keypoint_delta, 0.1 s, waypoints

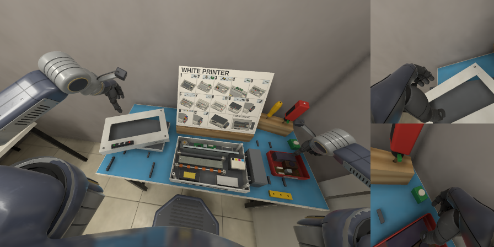R 549 550 251, -2 100 1, 90 1 44, 41, tips 15 8 124, 15 85 125, 6 44 74, -10 40 66, -22 39 59. L -272 358 380, 4 100 4, 24 2 -97, 68, tips 15 -5 124, 21 -88 126, 3 -88 126, -12 -88 122, -27 -90 109. Base. Camera 1431, 0 80 60, 100 0 0

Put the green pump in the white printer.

R525493534515501474486500524t500500500i500499500m500500500r500500499l501500500 L500500500500500496498500505t500500500i500500500m500500500r500500500l500499500 B500499500
